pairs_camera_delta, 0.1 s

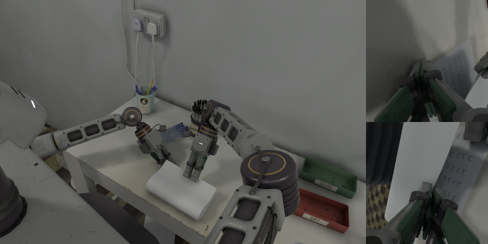R 31 182 899, -36 93 9, 40 7 91, 1. L -53 165 987, 59 80 14, 60 -32 -74, 0. Camera 770, 4 -78 -63

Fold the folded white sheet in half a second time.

R: position x=+2 y=+15 z=+19 rotation rx=-2.5 ry=-1.0 rz=+1.1 grip=-1 | L: position x=-4 y=+5 z=-3 rotation rx=-0.1 ry=+0.0 rz=+0.3
